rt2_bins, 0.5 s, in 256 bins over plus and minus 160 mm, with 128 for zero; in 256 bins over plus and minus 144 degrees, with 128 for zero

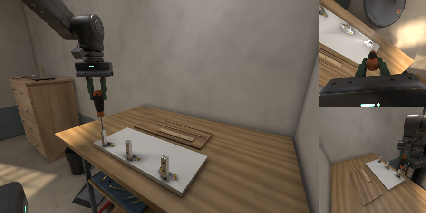R 407 221 1006, 0 0 -100, -80 60 0, 32. Base. Camera 248 -323 1120, 61 74 -28, 77 -64 -1

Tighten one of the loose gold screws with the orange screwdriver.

0 129 128 134 128 128 145 203 128 128 128
